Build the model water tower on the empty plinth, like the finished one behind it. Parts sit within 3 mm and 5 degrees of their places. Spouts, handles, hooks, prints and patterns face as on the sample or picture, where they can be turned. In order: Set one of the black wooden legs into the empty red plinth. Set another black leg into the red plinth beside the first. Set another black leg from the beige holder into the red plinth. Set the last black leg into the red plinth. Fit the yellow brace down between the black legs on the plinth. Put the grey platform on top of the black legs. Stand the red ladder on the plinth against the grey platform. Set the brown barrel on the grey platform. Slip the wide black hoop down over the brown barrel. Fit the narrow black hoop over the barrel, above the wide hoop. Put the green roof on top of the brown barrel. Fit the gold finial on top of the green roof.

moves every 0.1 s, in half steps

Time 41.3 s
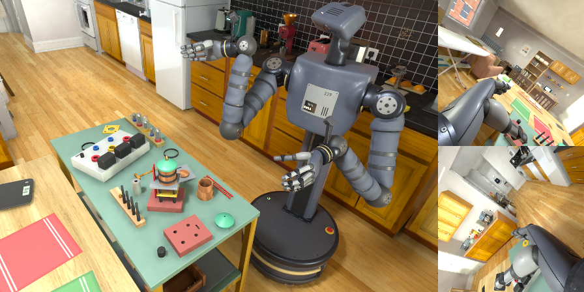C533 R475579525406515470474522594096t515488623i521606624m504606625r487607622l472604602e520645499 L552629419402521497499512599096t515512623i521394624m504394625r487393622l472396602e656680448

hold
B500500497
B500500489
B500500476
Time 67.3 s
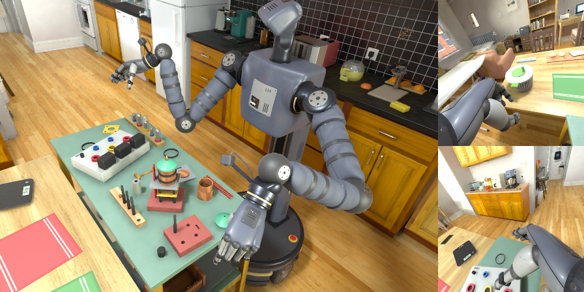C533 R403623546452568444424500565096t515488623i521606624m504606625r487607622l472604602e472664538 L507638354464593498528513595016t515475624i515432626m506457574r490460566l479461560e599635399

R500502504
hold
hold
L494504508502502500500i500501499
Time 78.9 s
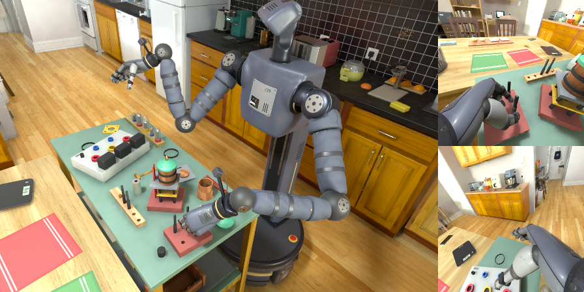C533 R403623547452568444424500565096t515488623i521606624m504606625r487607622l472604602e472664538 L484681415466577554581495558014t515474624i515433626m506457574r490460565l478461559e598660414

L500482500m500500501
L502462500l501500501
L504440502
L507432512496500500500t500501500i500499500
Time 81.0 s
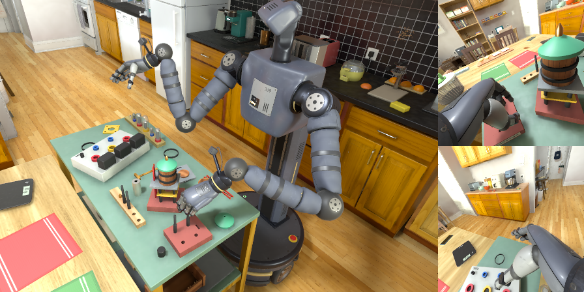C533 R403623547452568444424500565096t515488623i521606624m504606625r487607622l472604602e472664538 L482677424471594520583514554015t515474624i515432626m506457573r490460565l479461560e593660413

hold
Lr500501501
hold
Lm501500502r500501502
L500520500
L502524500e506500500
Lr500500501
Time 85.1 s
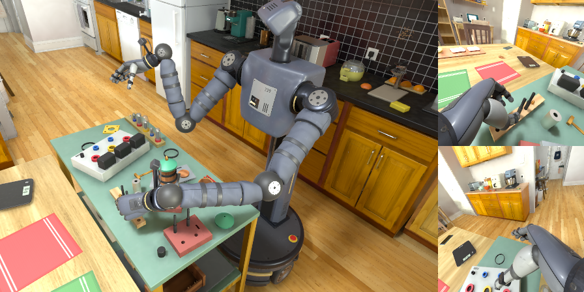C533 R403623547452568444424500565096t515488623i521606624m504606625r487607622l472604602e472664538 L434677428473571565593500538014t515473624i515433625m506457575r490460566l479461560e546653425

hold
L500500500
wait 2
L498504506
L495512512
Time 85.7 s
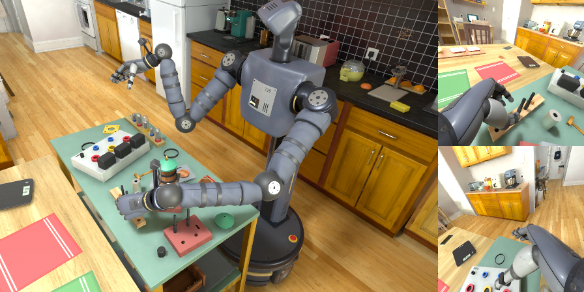C533 R403623547452568444424500565096t515488623i521606624m504606625r487607622l472604602e472664538 L433678429473571565593500538014t515473624i515433625m506457575r490460566l479461560e546653426

L493524520
L491528523
L491524521
L493516514
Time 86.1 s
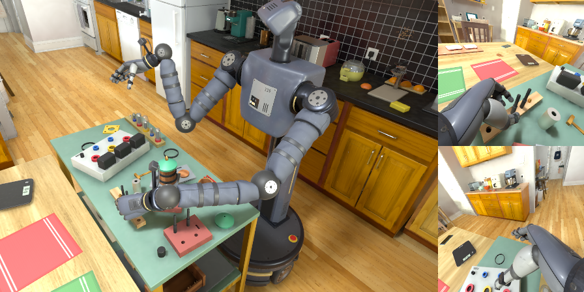C533 R403623547452568444424500565096t515488623i521606624m504606625r487607622l472604602e472664538 L431683433473571565593500538014t515473624i515433625m506457575r490460566l479461560e545654429

L498508506
hold
hold
Lt500496500i500502500
Lt500495500i500503500
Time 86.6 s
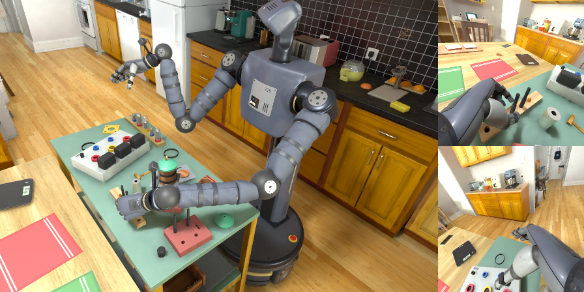C533 R403623547452568444424500565096t515488623i521606624m504606625r487607622l472604602e472664538 L431684433473571565593500538011t515472624i516434625m506457575r490460566l479461560e545655429

Lt500495500i500503500
Lt500496500i500503500
Lt500496500i500503500
Lt500496500i500503500
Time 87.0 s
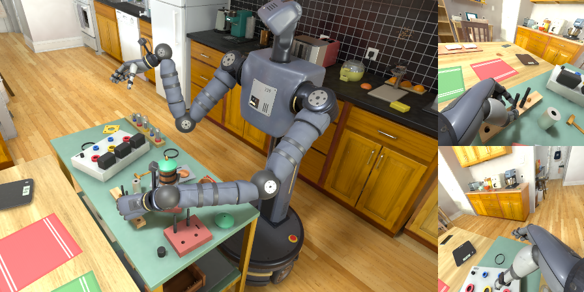C533 R403623547452568444424500565096t515488623i521606624m504606625r487607622l472604602e472664538 L431684433473571565593500538004t515466624i516438625m506457574r490460566l479461560e545655429

Lt500496500i500504500
Lt499496500i500504500
Lt499495500i500504500
Lt500497499i500502499
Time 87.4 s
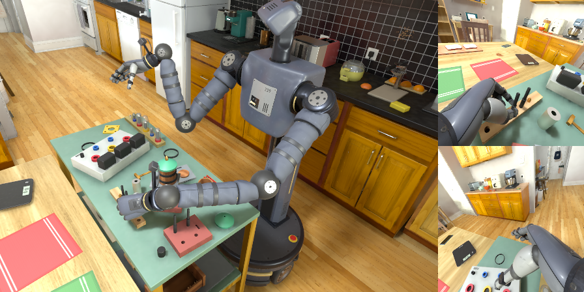C533 R403623547452568444424500565096t515488623i521606624m504606625r487607622l472604602e472664538 L431684433473571565593500538000t515463625i515440626m506457574r490460566l479461560e545655429

Lt501493497i501506498m500500498r500500498l500500498
Lt501489495i502511496m500500497r500500497l500500497
Lt501488496i502512496m500500497r500500497l501500497
L500500502m500500497r500500497l501499497
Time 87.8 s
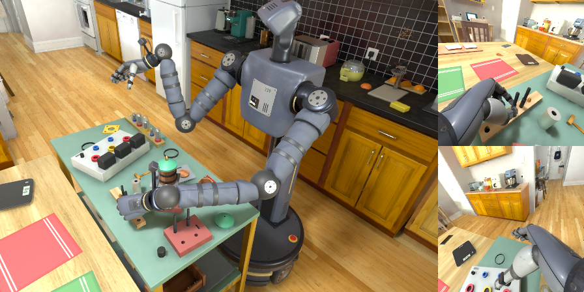C533 R403623547452568444424500565096t515488623i521606624m504606625r487607622l472604602e472664538 L431684433473571565593500538000t515462624i516441625m506456572r490460563l479461557e545655429

Lm500500497r500500497
Lm500500497r500500497l500500498
Lm500500497r500500497l500500498
L500498500
L500490500m500500497r500499497l500499498
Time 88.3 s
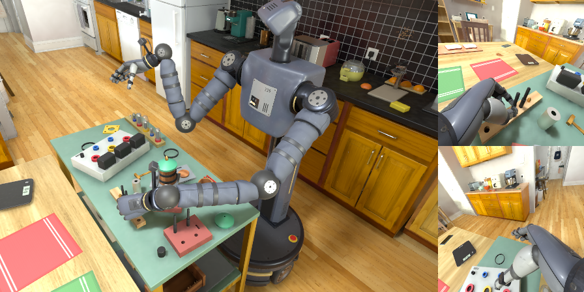C533 R403623547452568444424500565096t515488623i521606624m504606625r487607622l472604602e472664538 L431684434473571565593500538000t515462624i516441625m507456568r490460559l479460554e545655429

L502478500
L504460498m500500497l500499498
L508444494500498500500m500500497r499499499
L523432481500492500500
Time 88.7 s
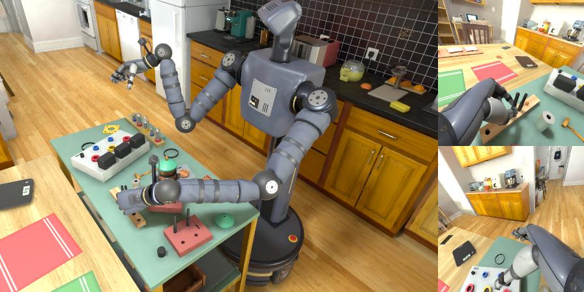C533 R403623547452568444424500565096t515488623i521606624m504606625r487607622l472604602e472664538 L432676433473571565592500539000t515462624i516441625m507456564r490459557l478459552e546653427

L542428470500486500500e547496455
L559424459500482500500m500499499r500499499l500499499
L569422454502480500500
L575424450502476500500
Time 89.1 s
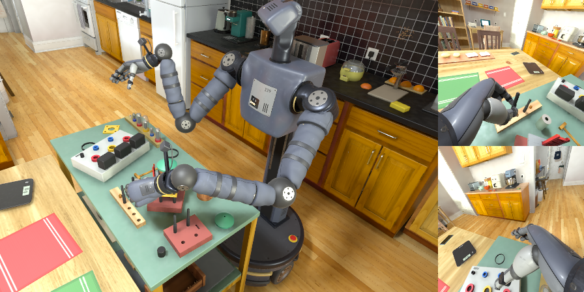C533 R403623547452568444424500565096t515488623i521606624m504606625r487607622l472604602e472664538 L443660425464571561587500550000t515462624i516441625m507455563r490458556l478458551e557653417

L579430447500474500500
L586442443500474500500
L590456439502472500500
L594480436502470500500
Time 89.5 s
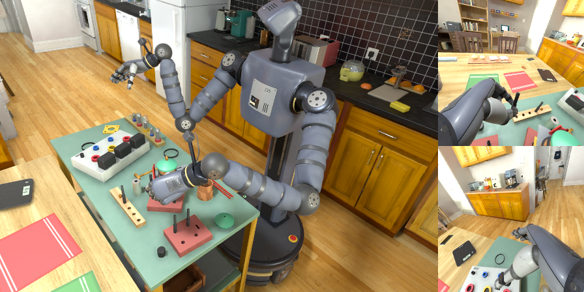C533 R403623547452568444424500565096t515488623i521606624m504606625r487607622l472604602e472664538 L461647413452571553575501567000t515462624i516441625m507455562r490458556l478458551e574652410

L594504436500470498500
L584532443500474498500
L567556454500478500500
L546582467500486500500
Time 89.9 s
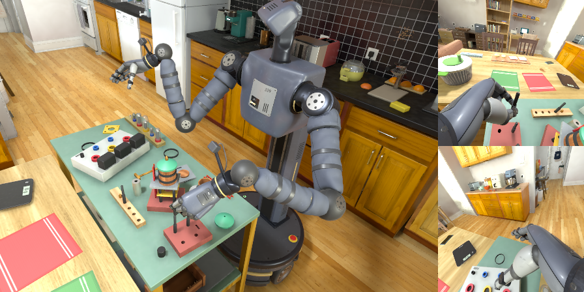C533 R403623547452568444424500565096t515488623i521606624m504606625r487607622l472604602e472664538 L478653401443571542560500580000t515462624i516441625m507455562r490458556l478458551e593655409

L527596480500492500500
L515594491
L506578496500498500500
L502554498500498500500
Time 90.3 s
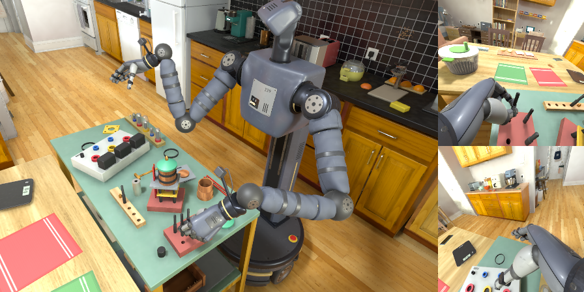C533 R403623547452568444424500565096t515488623i521606624m504606625r487607622l472604602e472664538 L482672398442571540557500582000t515462624i516441625m507455562r490458556l478458551e601661415

L500532500
L500514500
L500504502
hold
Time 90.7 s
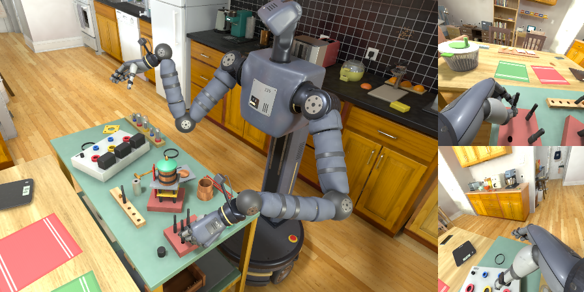C533 R403623547452568444424500565096t515488623i521606624m504606625r487607622l472604602e472664538 L482676398441570540556500583000t515462624i516441625m507455562r490458556l478458551e602662416

hold
hold
L500504502498500502500t502489496r500499500
L502508504
L502510502498500502500
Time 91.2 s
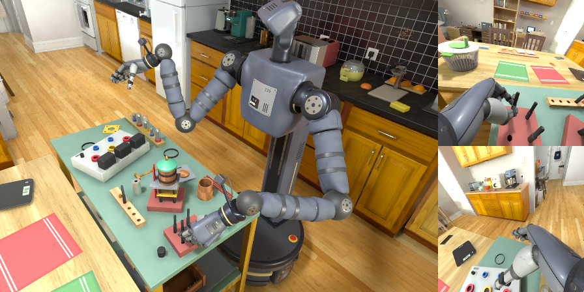C533 R403623547452568444424500565096t515488623i521606624m504606625r487607622l472604602e472664538 L483677399441570539556502583000t516462624i516441625m507455562r490457556l478458550e602663417

L502508500
L500508500
L500508500
L500508500
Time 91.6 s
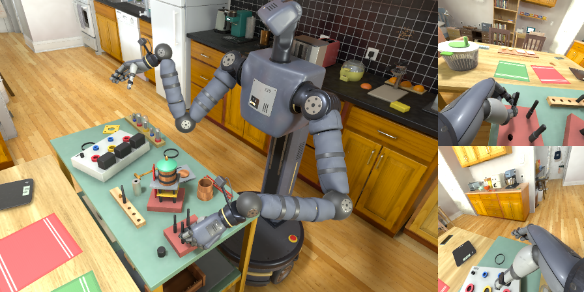C533 R403623547452568444424500565096t515488623i521606624m504606625r487607622l472604602e472664538 L483679399440570539556502583000t516462624i516441625m507455562r490457556l478458550e603663417

L500508500
hold
hold
L500502500
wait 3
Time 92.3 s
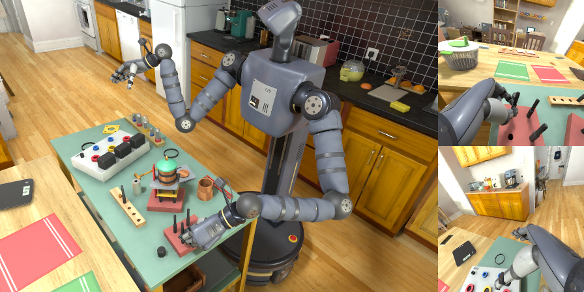C533 R403623547452568444424500565096t515488623i521606624m504606625r487607622l472604602e472664538 L483680399440570539556502583000t516462624i516441625m507455562r490457556l478458550e603664418

L500504500
L500508500
hold
hold
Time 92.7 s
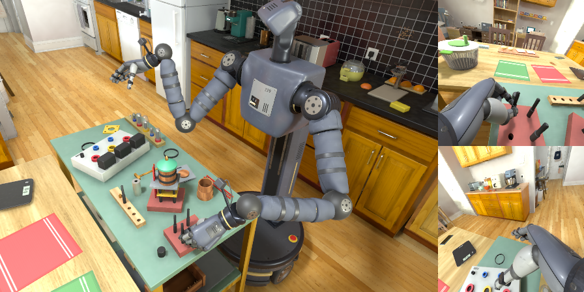C533 R403623547452568444424500565096t515488623i521606624m504606625r487607622l472604602e472664538 L483681399440570539556502583000t516462624i516441625m507455562r490457556l478458550e603664418

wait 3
Lt500495498i501506498
Lt501500500i500501500
Lt500501500i500498500
Lt500502500i500497500
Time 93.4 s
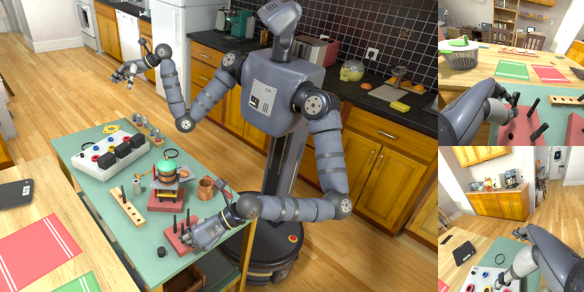C533 R403623547452568444424500565096t515488623i521606624m504606625r487607622l472604602e472664538 L483681399440570539556502583001t516464624i516440625m507455562r490457556l478458550e603664418

Lt500503500i500496500
Lt499509500i499493500m500500502r500501502l500501501
Li499496500m500503504r500500504l501502505
Lm500501508r500501504l500501504
